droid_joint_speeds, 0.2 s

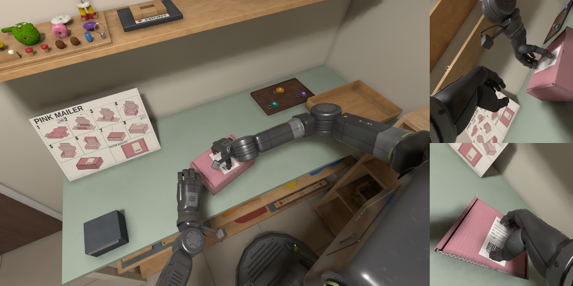R joints 66 16 -82 94 28 -86 81, 507 3 915, 3 -1 -100, 100 -8 3, 76, tips 15 1 124, 21 92 125, 4 92 125, -12 93 122, -28 94 107. L joints 57 68 -89 120 126 26 -84, 478 175 990, 76 -20 -62, -36 67 -65, 22, tips 15 -28 124, 21 -66 125, 4 -65 125, -12 -66 122, -27 -68 110. Torso joints 354. Base. Camera 156 289 1640, 48 -35 -80, -64 -77 -4

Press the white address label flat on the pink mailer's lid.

[-0.07, -0.03, -0.02, -0.07, -0.06, 0.03, 0.04, 0.21, 0.000, 0.000, 0.000, 0.000, 0.000, 0.000, 0.000, 0.000, 0.000, 0.000, 0.000, 0.000, 0.000, 0.000, 0.000, 0.00, 0.00, 0.00, -0.01, -0.01, -0.01, 0.02, 0.77, 0.000, 0.000, 0.000, 0.000, 0.000, 0.000, 0.000, 0.000, 0.000, 0.000, 0.000, 0.000, 0.000, 0.000, 0.000, 0.000, 0.000, 0.000, 0.00]
